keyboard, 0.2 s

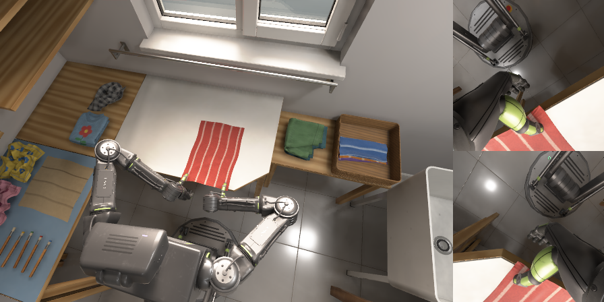R -90 1115 244, 20 60 77, -17 80 -58, 82, tips 15 -3 124, 21 94 126, 4 94 125, -13 95 121, -28 96 107. L -285 1114 295, 20 62 76, 16 -79 60, 81, tips 15 2 124, 21 -94 126, 4 -94 126, -12 -95 121, -28 -95 107. Base. Camera 1887, -6 92 39, 100 7 0

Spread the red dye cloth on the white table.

R> a2 s7 x15 thumb 0 1 1 L> a2 s5 x15
